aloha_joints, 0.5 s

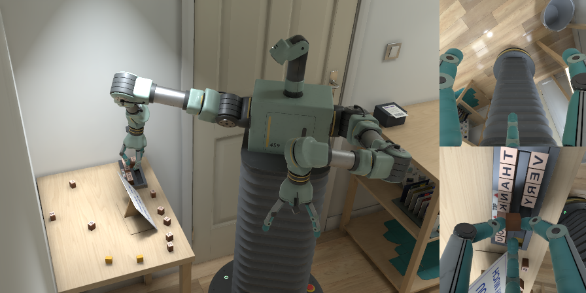R joints 148 72 81 110 85 53 -119, -79 -620 70, 8 -11 -99, -7 99 -12, 27, tips 0 -19 146, 16 11 147, -23 13 146. L joints 103 14 -81 88 -123 129 -30, 486 21 359, 0 0 -100, 50 -87 0, 142, tips 0 82 147, 71 -41 147, -71 -41 147. Torso joints 418. Base. Camera 1628 -70 1361, -82 -9 -56, -13 99 4
[1.799, 0.251, -1.407, 1.539, -2.155, 2.246, -0.521, 1.00, 0.000, 0.082, 0.147, 0.071, -0.041, 0.147, -0.071, -0.041, 0.147, 2.584, 1.255, 1.415, 1.927, 1.481, 0.932, -2.075, 0.19, 0.000, -0.019, 0.146, 0.016, 0.011, 0.147, -0.023, 0.013, 0.146, 0.418, 0.000, 0.000, 0.000]

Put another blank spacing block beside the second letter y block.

[1.798, 0.251, -1.407, 1.538, -2.156, 2.245, -0.521, 1.00, 0.000, 0.082, 0.147, 0.071, -0.041, 0.147, -0.071, -0.041, 0.147, 2.576, 1.282, 1.406, 1.980, 1.567, 0.964, -2.098, 0.09, 0.000, -0.014, 0.145, 0.011, 0.004, 0.144, -0.023, 0.014, 0.146, 0.418, 0.000, 0.000, 0.000]
